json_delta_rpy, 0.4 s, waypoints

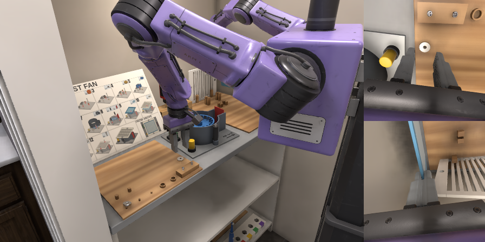R 557 -567 213, -5 -24 -97, 24 94 -24, 3. L 409 105 68, 1 0 -100, 40 92 0, 35. Base. Camera -16 702 522, 51 -74 -44, -84 -55 -5

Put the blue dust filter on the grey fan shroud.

{"right": {"position": {"x": -6.9, "y": 28.0, "z": 69.6}, "rotation": {"roll": 6.9, "pitch": -2.0, "yaw": -0.4}, "grip": 0.00}, "left": {"position": {"x": -0.4, "y": 0.2, "z": 0.3}}}
